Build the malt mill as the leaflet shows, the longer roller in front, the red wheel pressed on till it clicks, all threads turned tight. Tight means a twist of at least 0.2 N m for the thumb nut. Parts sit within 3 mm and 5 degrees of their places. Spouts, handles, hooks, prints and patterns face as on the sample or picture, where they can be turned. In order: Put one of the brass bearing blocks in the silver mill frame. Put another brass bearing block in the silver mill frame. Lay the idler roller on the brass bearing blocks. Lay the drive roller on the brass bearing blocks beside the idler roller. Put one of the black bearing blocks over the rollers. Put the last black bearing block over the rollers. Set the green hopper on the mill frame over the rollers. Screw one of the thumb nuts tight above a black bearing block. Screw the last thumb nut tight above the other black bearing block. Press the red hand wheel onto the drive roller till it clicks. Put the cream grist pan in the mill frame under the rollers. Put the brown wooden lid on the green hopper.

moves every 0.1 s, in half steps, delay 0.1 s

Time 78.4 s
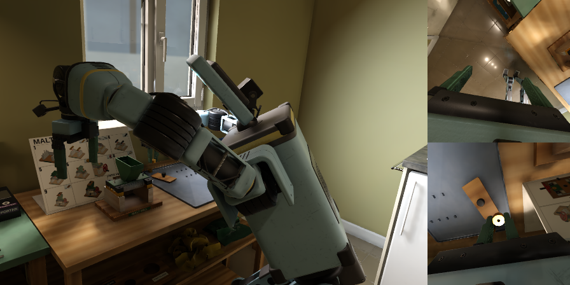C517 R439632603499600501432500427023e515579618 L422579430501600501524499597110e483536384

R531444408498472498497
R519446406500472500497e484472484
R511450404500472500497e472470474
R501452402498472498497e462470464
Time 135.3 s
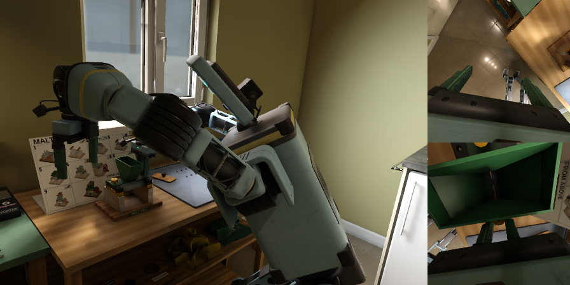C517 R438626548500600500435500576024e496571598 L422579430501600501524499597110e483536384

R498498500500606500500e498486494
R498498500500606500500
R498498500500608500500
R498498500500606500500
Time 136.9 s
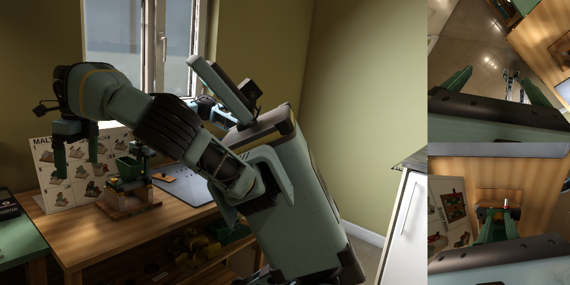C517 R438627548500600500586500449024e497562596 L422579430501600501524499597110e483536384

R500498502500454500510
R500498502500408500508
R500498500500394500500e500508504
R500500500500394500500
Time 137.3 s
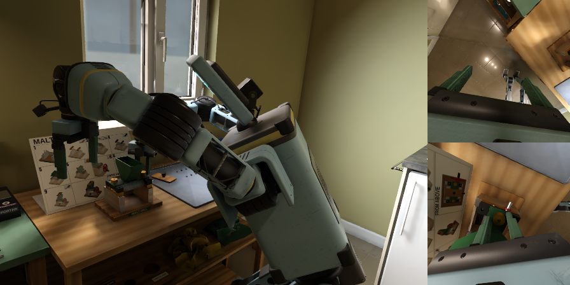C517 R438626548500600500600500491032e497563596 L422578430500600501524499597110e483536384

R500500498500394500500
R500502500500394500500
R500502500500394500500
R500500500500394500500
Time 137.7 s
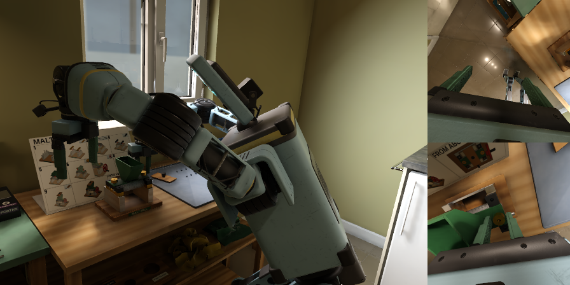C517 R437626548500600500576500566032e496566597 L422579430501600501524499597110e483536384

R500500500500394500500e500506502
R500500500500394502500
R500500500500394500500
R500500500500392500500
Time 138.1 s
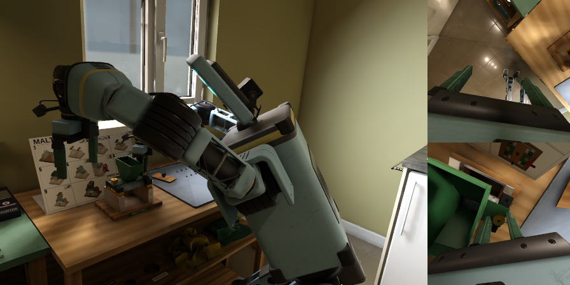C517 R438626548499600500504500600032e496568598 L422579430500600501524499597110e483536384

R500500500500394500500
R500500500500394500500
R500502500500394500500e500502500
R500500500500392500500
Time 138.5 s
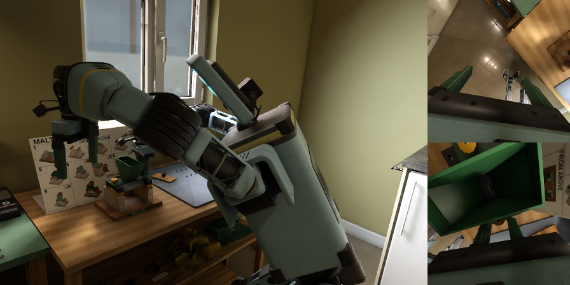C517 R437626548500600500431500572032e496571598 L422579430501600501524499597110e483536384

R502498500500394500500
R500500500500394500500
R500502500500394500500
R500500498500394500500
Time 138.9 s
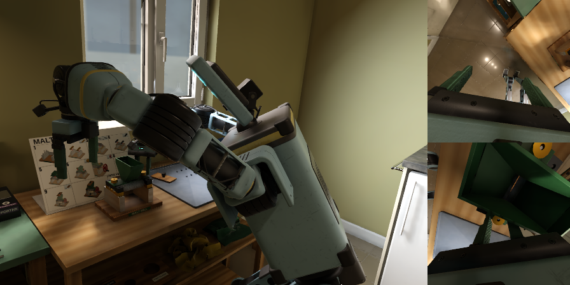C517 R438626548500600500400500499032e496572598 L422578430500600501524499597110e483536384

R500500500500394500500e498504500
R500500500500392500500
R500500500500392500500
R500502500500394500500
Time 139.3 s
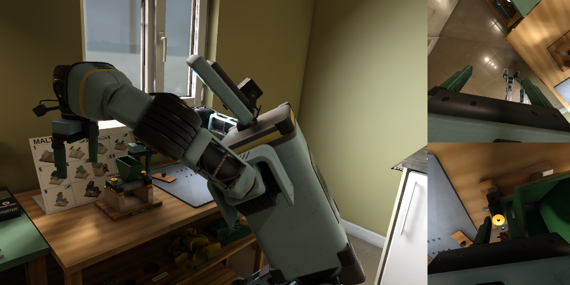C517 R438626548500600500432500427032e496574599 L422578430500600501524499597110e483536384

R500500500500394500500e500502500
R500500500500400500500
R500500500500438500500
R500502500500486500492
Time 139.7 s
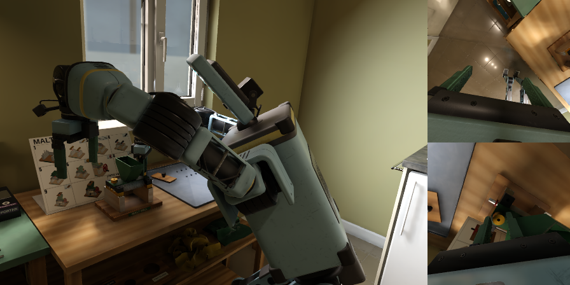C517 R438626548500600500500500400032e495575599 L422579430501600501524499597110e483535384

R500500500500542500500
R500500500500586500492
R500498500500604500492e500488500
R500498500500606500500
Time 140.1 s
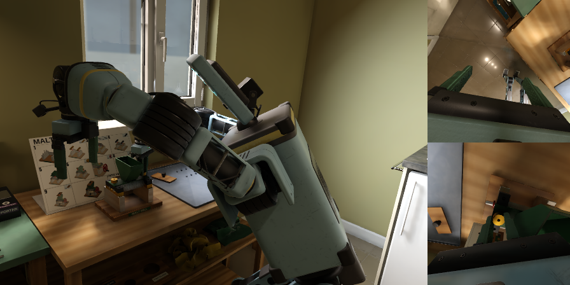C517 R438626548500600500461500408023e495575599 L422579430501600501524499597110e483536384

R500498500500608500500
R500498500500606500492
R500498500500606500500
R500498500500608500500e500490498
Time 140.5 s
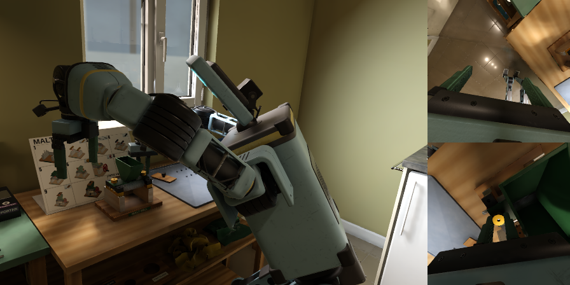C517 R438626548499600500406500465023e496574599 L422578430500600501524499597110e483536384

R500498500500606500500
R500498500500606500500
R498498500500606500500e502488498
R498498500498606500500
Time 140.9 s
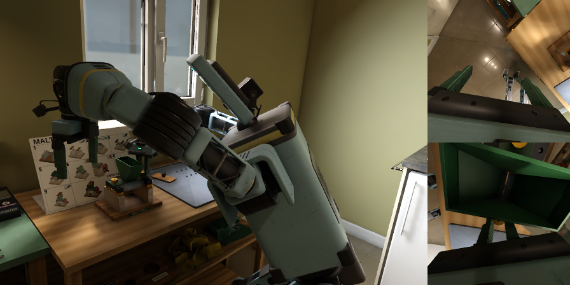C517 R438627548500600501410499544023e496572598 L422579430501600501524499597110e483536384

R498498500498608500500
R498498500500606500500
R498498500500606500500e502488498
R498498500500606500500
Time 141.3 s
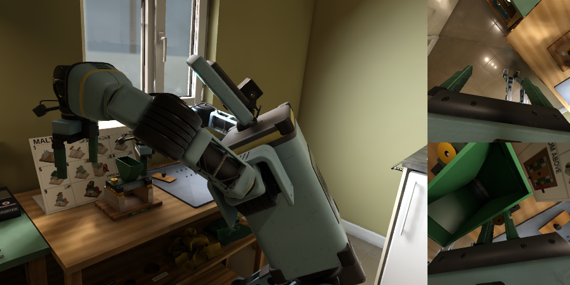C517 R438627548500600500470500595023e496570598 L422579430500600501524499597110e483536384

R498498500500608500500
R498498500500608500500e502482496
R498498502500608500500
R498498502500606500500
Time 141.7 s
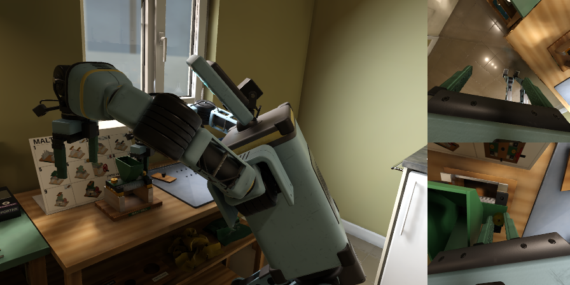C517 R438627548500600500549500587023e496567597 L422578430500600501524499597110e483536384

R498498502500606500500
R498498502500606500500
R498496502500606500500
R498496502500606500500e502480494
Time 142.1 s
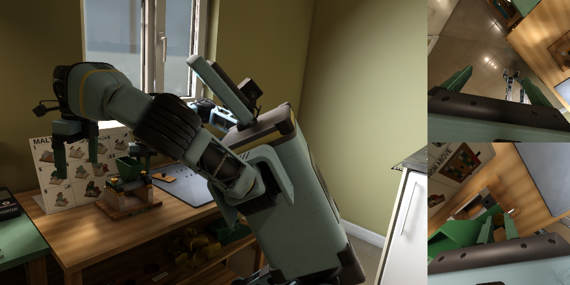C517 R438627548500600500597500525023e496565597 L422579430501600501524499597110e483536384

R498496502500608500500
R498496502500600500500
R498496502500562500500
hold
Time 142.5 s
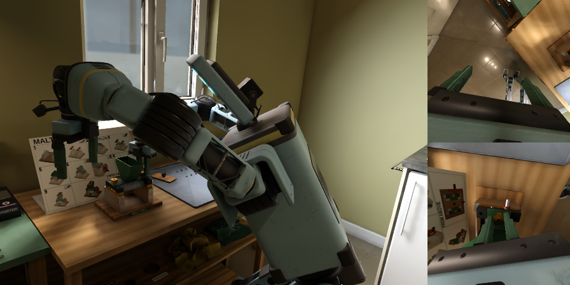C517 R438627548500600500588500453023e497562596 L422579430501600501524499597110e483536384

hold
R498496502500500500500
R498496502500492500510
R498496502500454500509
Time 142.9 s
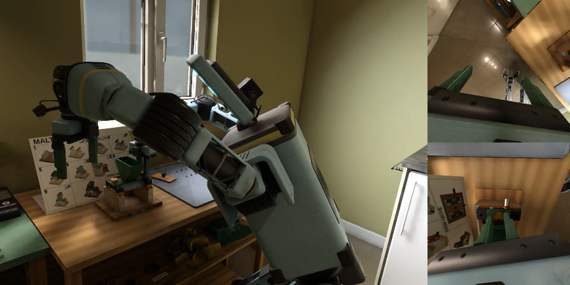C517 R438627548500600500586500450023e497562596 L422579430501600501524499597110e483536384

R500498502500414500500
R502502500500398500500
R500500500500394500500e498510502
R500502500500394500500
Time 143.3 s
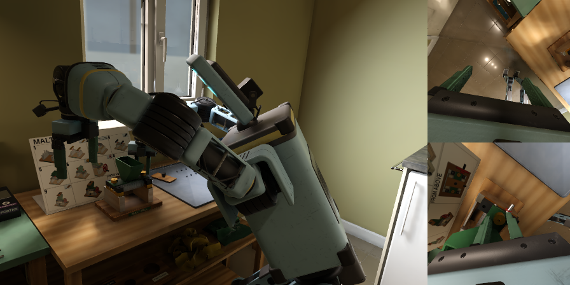C517 R437626548500600500599500510032e497564597 L422579430501600501524499597110e483536384

R500500498500394500500
R502500500500392500500
R500500500500392500500
R500502500500394500500e498506500
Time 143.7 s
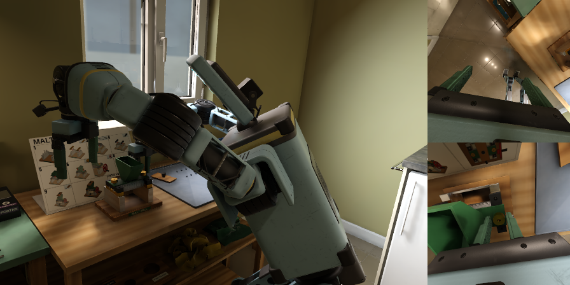C517 R438626548500600500561500580032e496567597 L422579430501600501524499597110e483536384

R500500500500394502500
R500500500500394500500
R500500500500394500500
R500500500500394500500
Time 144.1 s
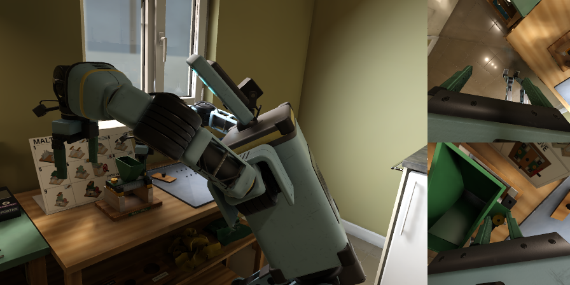C517 R438626548500600500484500599032e496569598 L422579430500600501524499597110e483536384

R500500500500394500500
R500500500500394500500e502502502
R500500500500394500500
R500500500500392500500
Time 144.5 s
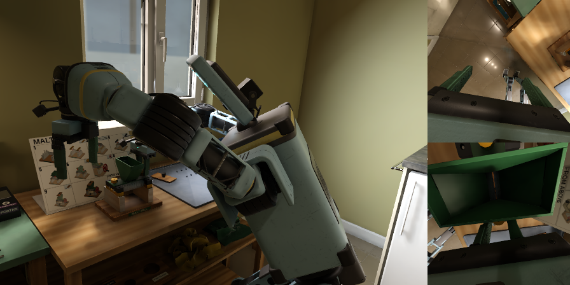C517 R437626548500600500418500557032e496571598 L422579430501600501524499597110e483536384

R500500500500394500500
R500500500500394500500
R500500500500392500500
R500500500500394500500e500504502
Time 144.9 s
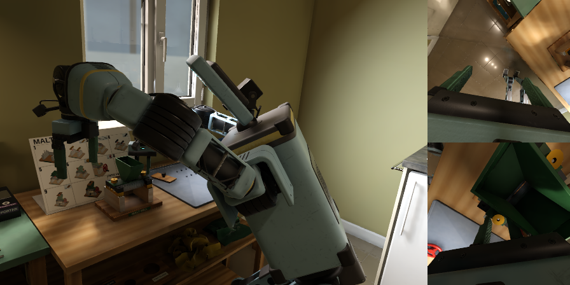C517 R438626548500600500402500479032e496573598 L422579430500600501524499597110e483536384

R500500500500394500500
R500500500500394500500
R500502500500394500500
R500500500500392500500e500502500
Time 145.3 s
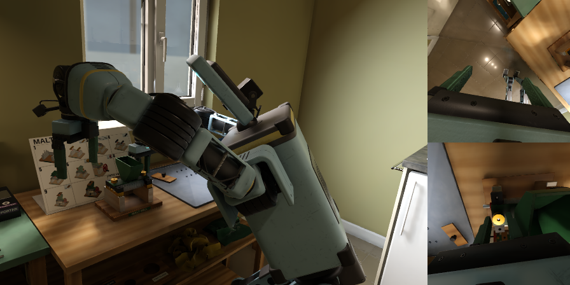C517 R437626548500600500448500415032e495575599 L422579430501600501524499597110e483536384

R500500500500400500500
R500500500500440500500
R500502500500486500492
R500500500500540500500
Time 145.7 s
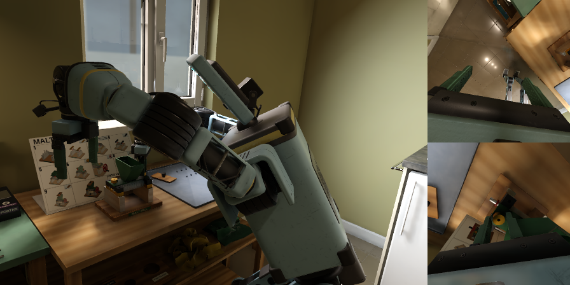C517 R438626548500600500502500400032e495576599 L422579430501600501524499597110e483536384

R500500500500582500500
R500500500500600500492
R500498500500602500500e500488500
R500498500500600500492
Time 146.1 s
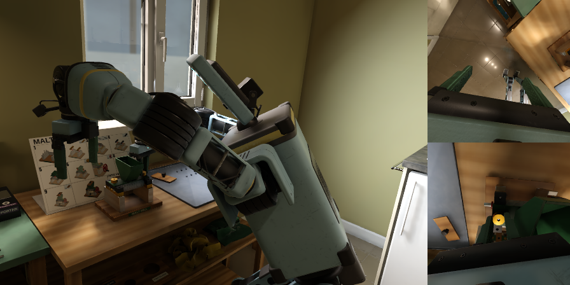C517 R437626548500600500445500417024e495575599 L422579430501600501524499597110e483536384

R500498500500600500500
R500498500500602500500
R500498500500602500500e500490498
R500498500500604500500
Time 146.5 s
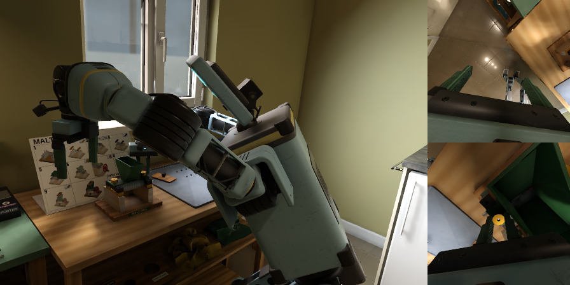C517 R438626548499600500402500478024e496574599 L422578430501600501524499597110e483536384

R500498500500604500500
R498498500500602500500e502488498
R498498500498602500500
R498498500498602500500
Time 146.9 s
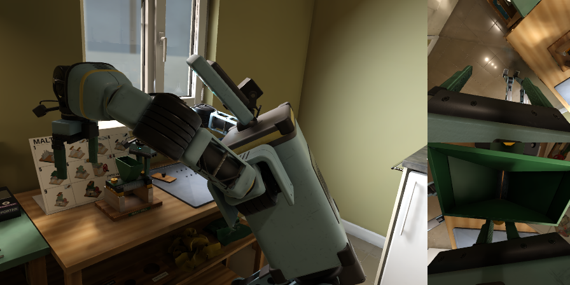C517 R438626548500600500415499553024e496572598 L422579430501600501524499597110e483536384

R498498500500602500500
R498498500500602500500
R498498500500602500500e500486496
R498498500500602500500
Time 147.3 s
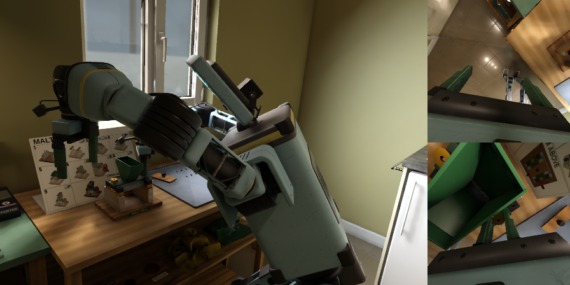C517 R438627548500600500477500597024e496570598 L422578430500600501524499597110e483536384

R498498500500602500500
R498498500500602500500
R498498502500602500500e502482496
R498498502500602500500
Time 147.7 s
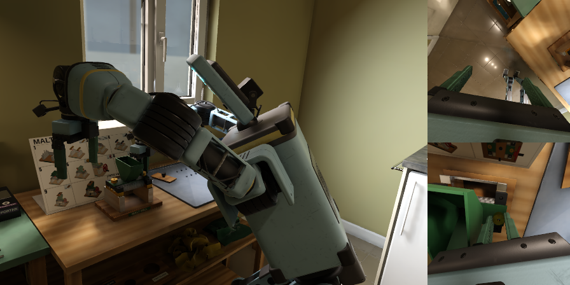C517 R438627548500600500552500586024e496568598 L422579430501600501524499597110e483536384

R498498502500602500500
R498498502500604500500
R498498502500604500500
R498498502500604500500
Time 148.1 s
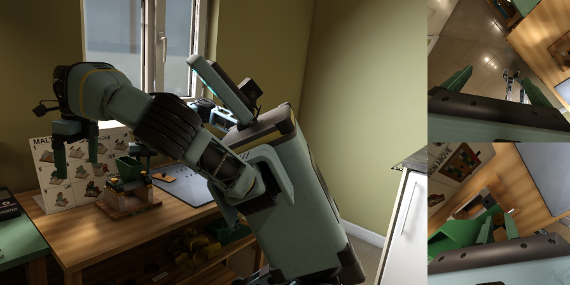C517 R438627548500600500597500526025e497565597 L422579430501600501524499597110e483536384

R500498500500596500500
R498498498500560500500
R498498498500522500500
hold
